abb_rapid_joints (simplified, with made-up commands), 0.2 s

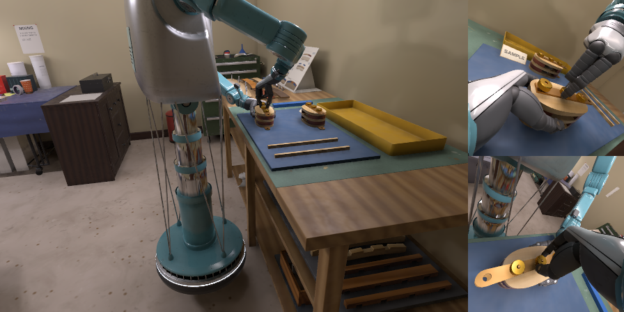R joints 57 36 -85 96 94 -58 -65, 336 -79 952, 0 -1 -100, -41 91 0, 9, tips 14 30 124, 16 64 126, 7 45 63. L joints 30 25 -83 75 20 14 96, 340 -62 901, -25 -92 -31, -97 24 7, 71, tips 17 -3 124, 22 -90 125, 4 -88 125. Torso joints 467. Base. Camera -218 -1164 1266, 32 85 -41, 93 -37 -5
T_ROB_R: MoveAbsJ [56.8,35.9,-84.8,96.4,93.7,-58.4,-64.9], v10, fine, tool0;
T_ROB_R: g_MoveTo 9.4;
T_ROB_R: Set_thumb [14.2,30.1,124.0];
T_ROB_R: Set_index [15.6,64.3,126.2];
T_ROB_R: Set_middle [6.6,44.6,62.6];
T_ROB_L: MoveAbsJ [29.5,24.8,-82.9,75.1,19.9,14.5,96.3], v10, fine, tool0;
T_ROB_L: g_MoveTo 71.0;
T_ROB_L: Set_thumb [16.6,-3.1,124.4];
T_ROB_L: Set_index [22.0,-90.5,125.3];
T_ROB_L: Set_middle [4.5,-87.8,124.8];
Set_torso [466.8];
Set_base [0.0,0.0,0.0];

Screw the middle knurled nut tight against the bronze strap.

T_ROB_R: MoveAbsJ [47.1,42.2,-77.9,108.3,70.5,-48.8,-29.6], v300, fine, tool0;
T_ROB_R: g_MoveTo 0.0;
T_ROB_R: Set_thumb [16.0,39.1,121.7];
T_ROB_R: Set_index [17.3,51.0,122.7];
T_ROB_R: Set_middle [6.6,44.7,62.5];
T_ROB_L: MoveAbsJ [29.7,24.8,-83.2,75.0,20.1,14.2,96.7], v20, fine, tool0;
T_ROB_L: g_MoveTo 55.4;
T_ROB_L: Set_thumb [18.9,-18.1,124.4];
T_ROB_L: Set_index [21.7,-78.4,125.4];
T_ROB_L: Set_middle [2.5,-84.8,124.8];
